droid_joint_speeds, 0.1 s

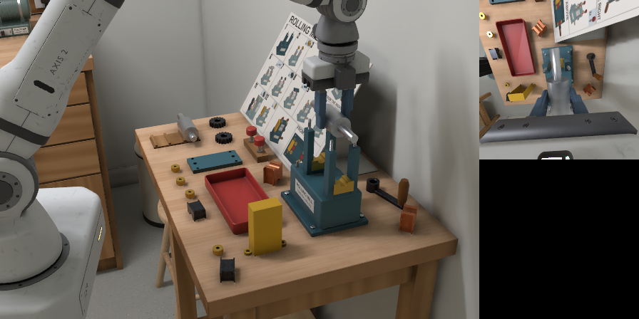R joints -19 31 85 0 64 -86, 615 193 1067, 0 0 -100, 96 26 0, 40. Torso joints 528. Base. Camera 396 -794 1551, 4 87 -49, 100 -6 -3

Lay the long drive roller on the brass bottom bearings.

[0.00, 0.03, 0.05, 0.00, -0.07, 0.00, 1.00, -0.001, 0.000, 0.000, 0.00]
